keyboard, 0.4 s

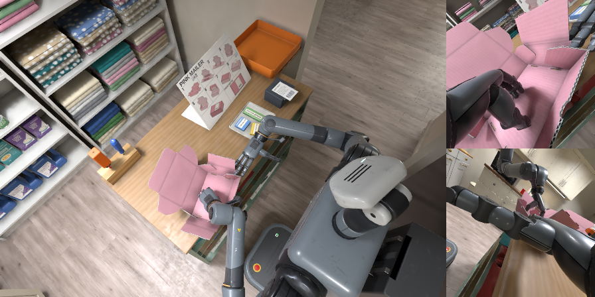R 61 1102 498, -22 94 -27, -59 -35 -73, 96, tips 124 1 32, 33 140 98, 6 151 104, -21 140 102. L -105 1090 328, 7 99 9, 65 3 -76, 52, tips 12 -9 124, 26 -78 125, 6 -76 125, -15 -79 121. Base. Camera 1970, -5 88 47, 100 6 0

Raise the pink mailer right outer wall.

R> d27 f9 w43 k6 j4 index 0 0 2 middle 0 7 -7 ring 1 -2 4 L> x26 thumb 1 -22 -3 index -1 10 -1 middle 0 5 -3 B 0 0 0.2
